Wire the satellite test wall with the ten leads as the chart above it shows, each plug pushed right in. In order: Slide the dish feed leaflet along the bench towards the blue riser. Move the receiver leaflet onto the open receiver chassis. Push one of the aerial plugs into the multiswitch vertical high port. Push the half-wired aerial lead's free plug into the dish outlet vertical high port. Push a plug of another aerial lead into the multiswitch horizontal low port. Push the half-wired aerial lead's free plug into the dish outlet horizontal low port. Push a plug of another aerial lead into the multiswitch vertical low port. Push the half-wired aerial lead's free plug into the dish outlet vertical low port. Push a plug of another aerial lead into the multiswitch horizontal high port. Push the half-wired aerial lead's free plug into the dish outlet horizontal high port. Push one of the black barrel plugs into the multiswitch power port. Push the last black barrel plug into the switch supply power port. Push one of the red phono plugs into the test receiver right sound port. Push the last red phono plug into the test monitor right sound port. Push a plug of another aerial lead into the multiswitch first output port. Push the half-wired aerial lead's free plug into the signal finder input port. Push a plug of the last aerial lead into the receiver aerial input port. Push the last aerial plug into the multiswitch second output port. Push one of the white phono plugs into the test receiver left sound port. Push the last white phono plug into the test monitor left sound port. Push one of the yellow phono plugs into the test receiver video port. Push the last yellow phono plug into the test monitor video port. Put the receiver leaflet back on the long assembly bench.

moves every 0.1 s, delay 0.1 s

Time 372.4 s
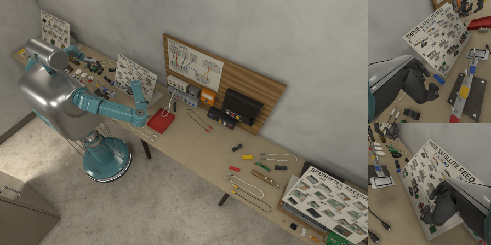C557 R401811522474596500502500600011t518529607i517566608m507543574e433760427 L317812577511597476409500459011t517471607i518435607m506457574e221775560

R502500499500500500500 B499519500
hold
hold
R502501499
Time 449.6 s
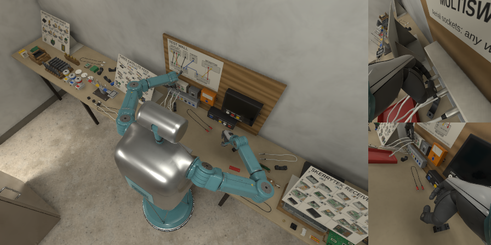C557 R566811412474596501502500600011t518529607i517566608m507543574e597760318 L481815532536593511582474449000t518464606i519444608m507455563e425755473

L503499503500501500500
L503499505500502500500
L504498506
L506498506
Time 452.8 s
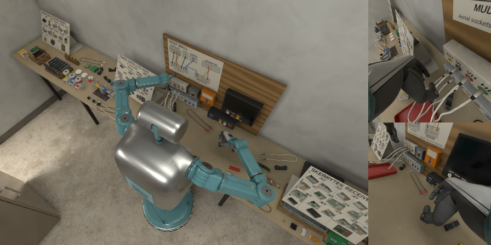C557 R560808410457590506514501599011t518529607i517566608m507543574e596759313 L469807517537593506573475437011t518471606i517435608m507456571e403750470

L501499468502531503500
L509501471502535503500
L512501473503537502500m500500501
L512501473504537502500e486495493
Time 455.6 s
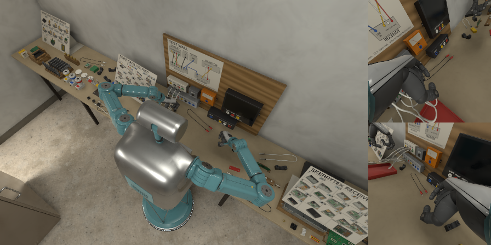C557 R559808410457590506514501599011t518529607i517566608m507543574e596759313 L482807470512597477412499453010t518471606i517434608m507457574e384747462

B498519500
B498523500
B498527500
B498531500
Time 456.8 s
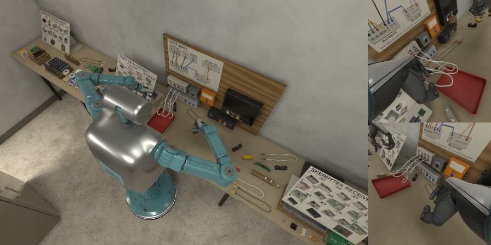C557 R514808436457590506514501599011t518529607i517566608m507543574e550759339 L437807495512597477412499453010t518471606i517434608m507457574e338747488

B495562500
B495565500
B495567500
B495568500
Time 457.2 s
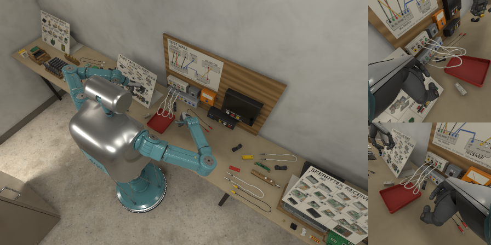C557 R492808449457590506514501599011t518529607i517566608m507543574e531759350 L415807508512597477412499453010t518471606i517434608m507457574e320747499

B495569500
B495570499
B495571499
B494572500
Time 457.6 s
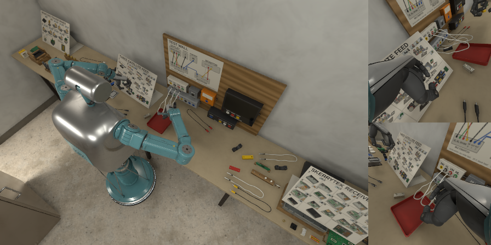C557 R461808466458590506515501599011t518529607i517566608m507543574e497759369 L384807526512597477412499453010t518471606i517434608m507457574e286747518

B494573500
B494573500
B495572500
B495571500
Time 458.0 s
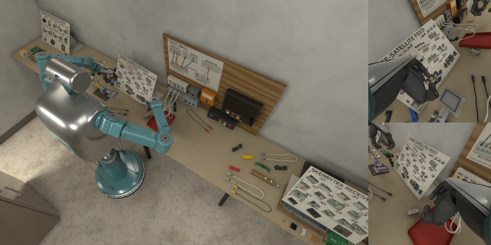C557 R436808480458590506515501599011t518529607i517566608m507543574e475759381 L359807540512597477412500453010t518471606i517434608m507457574e264747531

B495570500
B494569500
B494568500
B495566500
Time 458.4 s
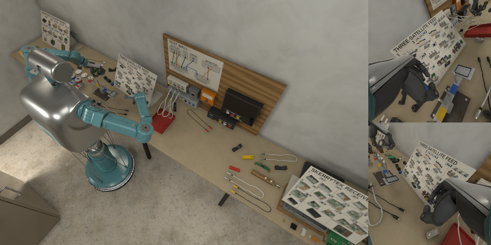C557 R405808498458590506515501599011t518529607i517566608m507543574e441759401 L328807557512597477412500453010t518471606i517434608m507457574e229747550

B496564500
B496562500
B495559500
B495556500
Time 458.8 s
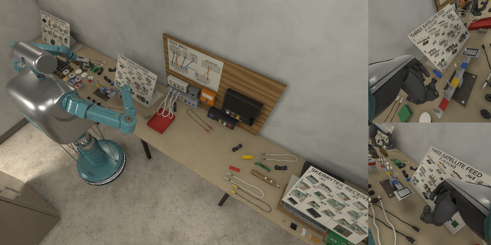C557 R383808510458590506515501599011t518529607i517566608m507543574e422759412 L306807570512597477412499453010t518471606i517434608m507457574e211747561

B496553500
B496550500
B497547500
B497543500
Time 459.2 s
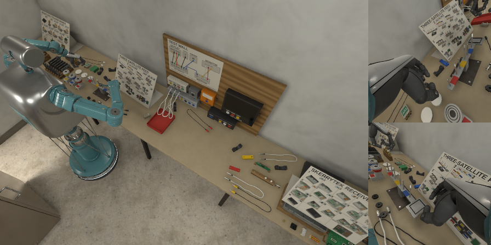C557 R363808522458590506515501599011t518529607i517566608m507543574e401759423 L286807581512597477412499453010t518471606i517434608m507457574e190747573

B497539500
B497535500
B498531500
B498526500
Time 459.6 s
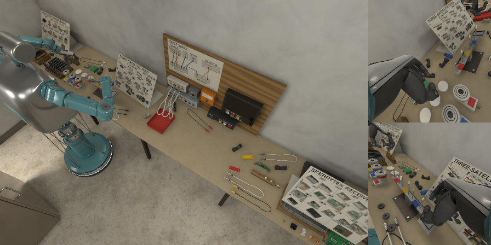C557 R346808531458590506515501599011t518529607i517566608m507543574e382759434 L269807591512597477412500453010t518471606i517434608m507457574e171747583

B498522500
B499518500
B499513500
B499509500
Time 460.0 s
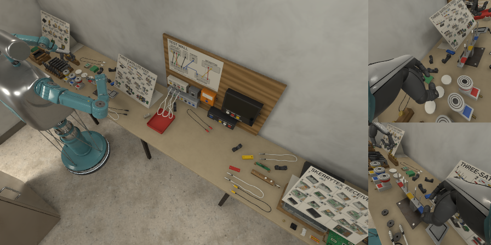C557 R340808535458590506515501599011t518529607i517566608m507543574e376759438 L263807594512597477412500453010t518471606i517434608m507457574e165747587

hold
hold
hold
hold
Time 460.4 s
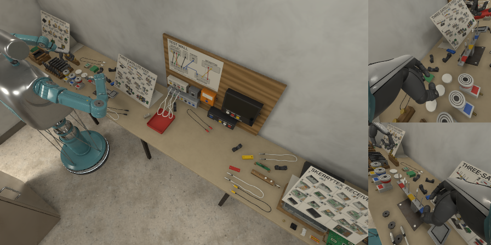C557 R339808536458590506515501599011t518529607i517566608m507543574e374759439 L262807595512597477412499453010t518471606i517434608m507457574e163747588

hold
R494505493500501500500
R488512484500503500500
R480523472500506500500
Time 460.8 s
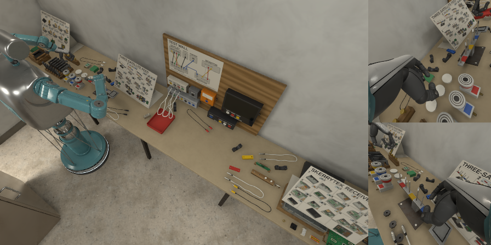C557 R336810533458590506517501599011t518529607i517566608m507543574e374758436 L262807595512597477412499453010t518471606i517434608m507457574e163747588

R473532464500508501500
R471540464500511501500
R474546470501512501500
R481550481501512501500
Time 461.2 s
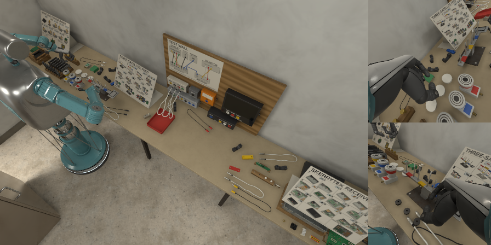C557 R326824520458590512529501596011t518529607i517566608m507543574e371759428 L261807595512597477412500453010t518471606i517434608m507457574e163747588

R488551490501511501500
R495541497501508500500
R499526500500504500500
R500513501
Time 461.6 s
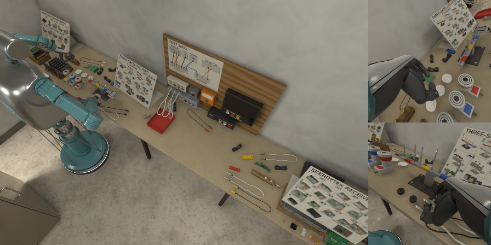C557 R321843516459589519542500591011t518529607i517566608m507543574e364772425 L262807595512597477412499453010t518471606i517434608m507457574e163747588

R500504501
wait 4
R501500500
hold
R501500501
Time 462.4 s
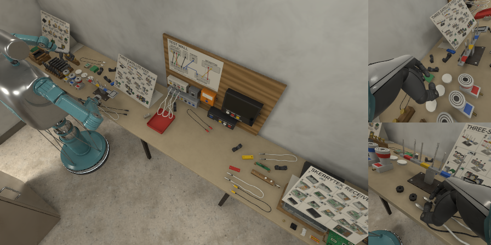C557 R322845516459589519542500591011t518529607i517566608m507543574e363774426 L262807595512597477412499453010t518471606i517434608m507457574e163747588

hold
hold
hold
R495505502500501500500
R491512505
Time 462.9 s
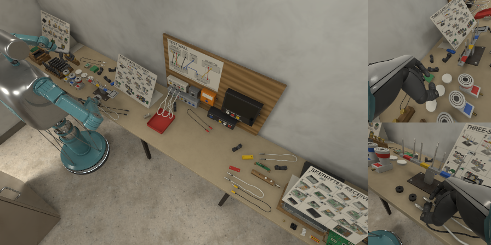C557 R322845517459589519542500591011t518529607i517566608m507543574e363775426 L262807595512597477412499453010t518471606i517434608m507457574e163747588

R488517507501501500500
R488520507501502500500
R492519504
R496516500t500503500i500497500
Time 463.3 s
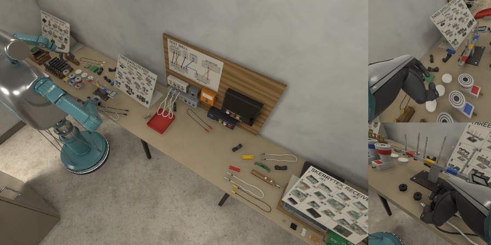C557 R317851519459589520544500590011t518529607i517566608m507543574e359782428 L262807595512597477412499453010t518471606i517434608m507457574e163747588

R497511497t500505500i501495500
R496507496i501495500e499502500
R496507496499500500500i501495500e500501501
R497507496i500495500
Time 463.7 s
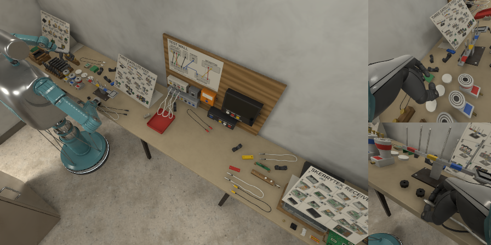C557 R316855519460589522545498589005t518532607i518561608m507543574e357785428 L262807595512597477412500453010t518471606i517434608m507457574e163747588

Rt500501500i500495500
Rt500502500i501495500
Rt500503500i501495500
Rt500503498i501496498
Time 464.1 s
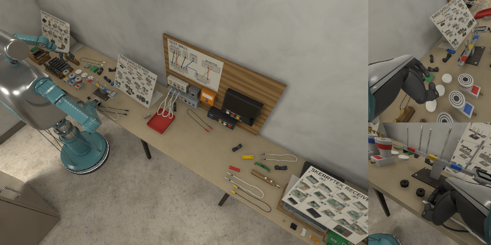C557 R316856519461589522545497589001t518534607i519556609m507544574e357785428 L261807595512597477412500453010t518471606i517434608m507457574e163747588

Rt501510493i502490493m500500497
Rt502517488i503484487
Rt503519487i503483486m500500497
Rt503521487i502481486m500500497
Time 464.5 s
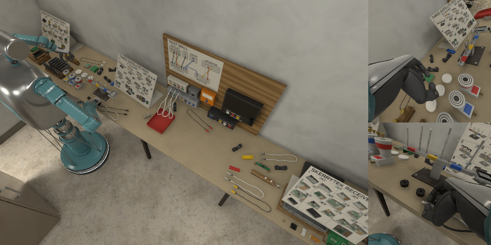C557 R316856519461589522545497590001t518534607i521555608m506545573e357785428 L261807595512597477412499453010t518471606i517434608m507457574e163747588

Rm500500497
Ri504481487m500500497
Rm500500497
Rt502516491i502486492m500500498
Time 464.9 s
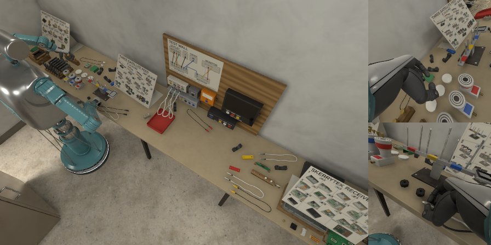C557 R316856519461589522544498590002t517534608i519555608m506546570e357785428 L262807595512597477412499453010t518471606i517434608m507457574e163747588

R497503496t501505498i501496498m500499500
R497499496t500499500i500501500m500499501
R497492497t500498500
R499487499t500497500i500503500
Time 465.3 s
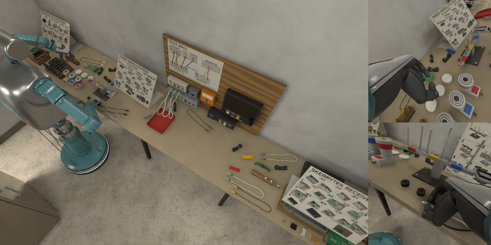C557 R316855518460589521544499590002t517533608i519555609m506546570e357784428 L262807595512597477412499453010t518471606i517434608m507457574e163747588

R500489500499499500500t500496500i499506500m500499501
R499494499499499499500t500492500i499511500
R499497498499499499500t499488499i498515499
R499499497499499499500t498486502i498517499m500499501
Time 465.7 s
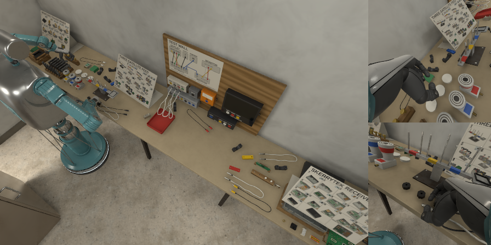C557 R315851518460590519544500590013t517527607i518564608m506545571e359782427 L262807595512597477412499453010t518471606i517434608m507457574e163747588

R499500498499499498500t497485508i497517507m500499503
R498500498t498485514i498513513
R498499498499499499500t499491510m500499502
R499499497498499499500t498496505i500504506
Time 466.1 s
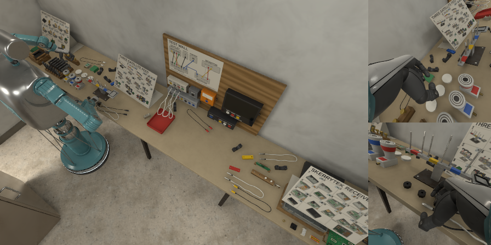C557 R315851517462591518543500590038t515511615i515583615m506544574e359782427 L262807595512597477412499453010t518471606i517434608m507457574e163747588

R499499498499499498500
R498499498499499498500t500499500
R498499498t502499500
R499499498499499499500
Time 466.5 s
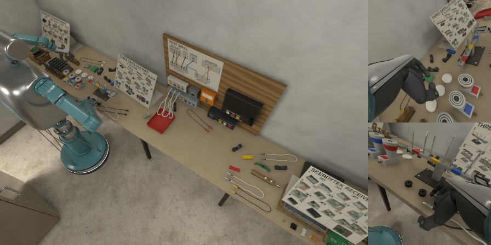C557 R314851516464592516541501591043t513507620i515587621m506544575e359782428 L262807595512597477412499453010t518471606i517434608m507457574e163747588

R499499498499499499500t501500500
R499499498499499498500
R499500498
R498500498499499499500
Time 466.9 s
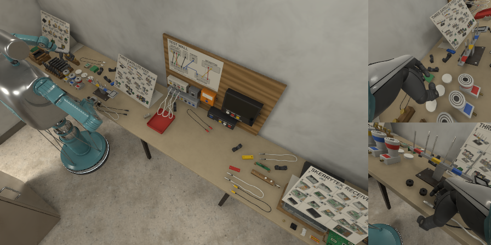C557 R314850514466593514540501592044t515506620i515587621m506544575e359782428 L262807595512597477412499453010t518471606i517434608m507457574e163747588

R498500498499499499500
R499502498499500499500
R499506499499500499500
R500510499
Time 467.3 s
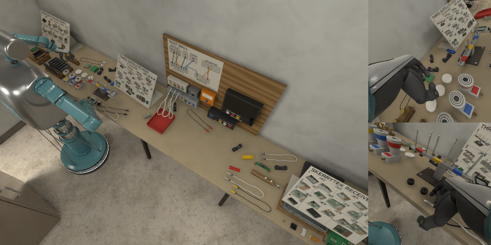C557 R313851514467594512540502592044t515506620i515587621m506544575e358783428 L262807595512597477412499453010t518471606i517434608m507457574e163747588

R501512499
R502510498
R504508496i500501500
R506507494i499502500
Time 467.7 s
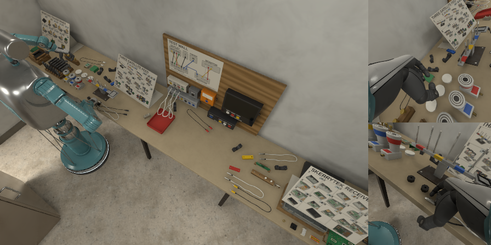C557 R313853514467594513539501592043t515506620i516586621m506544575e358783427 L261806595512597477412500453010t518471606i517434608m507457574e163747588

R509507493
R511507493
R511506493i497500501
R510506492
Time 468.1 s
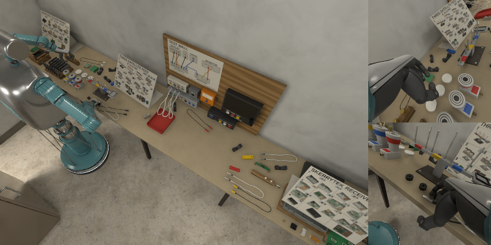C557 R315854512467593514538500592044t515506620i517588620m506544575e359781426 L261807595512597477412500453010t518471606i517434608m507457574e163747588

R510506492i496500501
R511507493497501500500
R508507495498500502500i494497500
R504507497499500503500i493496500
